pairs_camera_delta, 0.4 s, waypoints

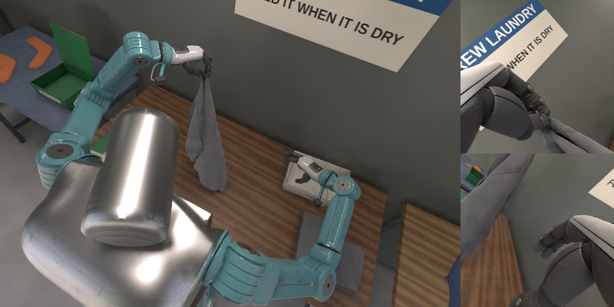R 238 65 953, -32 22 92, -46 -88 5, 69, tips 15 5 124, 21 89 125, 4 89 125. L -82 -257 811, 36 33 87, -81 57 12, 0, tips 13 -45 122, 21 -53 124, 3 -53 124. Base. Camera 1166, 10 -57 -81

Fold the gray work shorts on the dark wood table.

R: position x=+4 y=-20 z=-30 grip=+1 thumb thumb_x=+0 thumb_y=+0 thumb_z=+0 index index_x=+0 index_y=+0 index_z=+0 middle middle_x=+0 middle_y=+0 middle_z=+0 | L: position x=+4 y=-21 z=-30 rotation rx=+0.0 ry=+0.1 rz=+0.0 thumb thumb_x=+7 thumb_y=-30 thumb_z=-18 index index_x=-2 index_y=+21 index_z=-11 middle middle_x=+2 middle_y=+10 middle_z=-6
